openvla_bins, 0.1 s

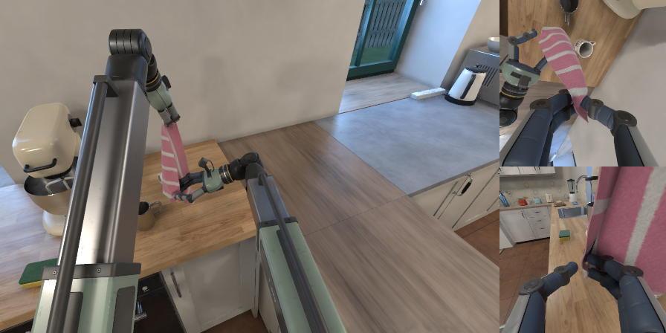R -221 81 807, -93 35 10, -15 -62 77, 13, tips 0 -16 145, 12 15 146, -12 14 146. L -228 -136 710, -2 35 94, -66 -71 25, 0, tips 0 3 143, 12 -5 145, -12 -7 145. Camera 745, 0 -78 -63

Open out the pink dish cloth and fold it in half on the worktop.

126 128 127 128 128 128 28 128 128 128 128 128 128 128 128 128 128 128 128 128 128 128 0 128 128 128 128 128 128 128 128 128
